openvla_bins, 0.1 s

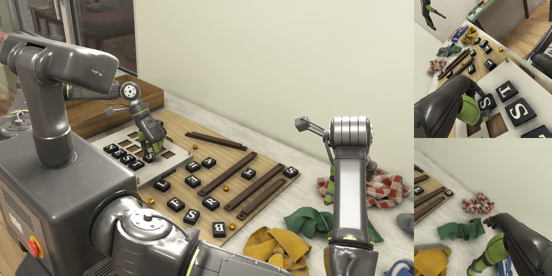R 306 116 809, -5 85 52, 66 -36 66, 96, tips 15 -12 123, 21 106 124, 4 106 125, -13 107 122, -28 104 102. L -192 59 1190, -5 84 55, -75 -39 53, 18, tips 15 -24 124, 16 -68 125, 7 -45 62, -11 -43 56, -22 -42 51. Base. Camera 724, 5 -85 -52

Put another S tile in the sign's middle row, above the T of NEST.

128 128 128 128 128 128 255 128 128 128 128 128 128 128 128 128 128 128 128 128 128 128 128 128 128 127 128 128 59 128 129 128 128 127 128 128 128 128 128 128 128 128 128 128 128 128 128
